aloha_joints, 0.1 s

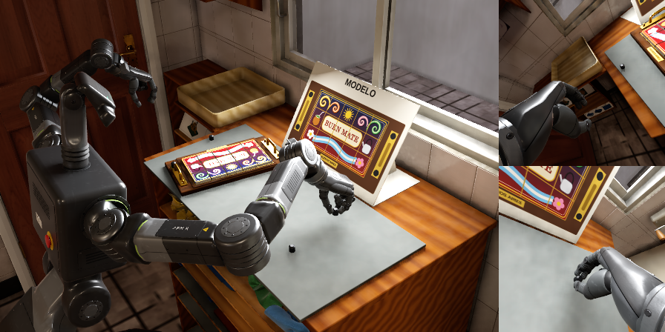R joints 127 60 -107 96 -107 72 -123, 595 -364 937, 1 0 -100, 95 -32 0, 9, tips 15 34 124, 24 57 126, 6 59 125, -10 40 62, -21 40 56. L joints 132 85 -81 120 89 -95 40, 409 381 1034, 0 0 -100, -100 -9 0, 29, tips 15 -25 124, 23 -68 125, 7 -69 125, -10 -40 66, -22 -39 59. Torso joints 165. Base. Camera -168 -1196 1811, 44 71 -54, 83 -56 -7
[2.311, 1.475, -1.418, 2.098, 1.549, -1.655, 0.691, 0.30, 0.015, -0.025, 0.124, 0.023, -0.068, 0.125, 0.007, -0.069, 0.125, -0.010, -0.040, 0.066, -0.022, -0.039, 0.059, 2.216, 1.049, -1.875, 1.669, -1.872, 1.254, -2.153, 0.09, 0.015, 0.034, 0.124, 0.024, 0.057, 0.126, 0.006, 0.059, 0.125, -0.010, 0.040, 0.062, -0.021, 0.040, 0.056, 0.165, 0.000, 0.000, 0.000]

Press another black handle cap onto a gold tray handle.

[2.310, 1.475, -1.420, 2.097, 1.548, -1.654, 0.691, 0.30, 0.015, -0.025, 0.124, 0.023, -0.068, 0.125, 0.007, -0.069, 0.126, -0.010, -0.040, 0.066, -0.021, -0.039, 0.059, 2.232, 0.946, -1.839, 1.651, -1.842, 1.311, -2.104, 0.00, 0.016, 0.041, 0.122, 0.023, 0.053, 0.124, 0.006, 0.055, 0.124, -0.010, 0.040, 0.061, -0.020, 0.041, 0.055, 0.164, 0.000, 0.000, 0.000]
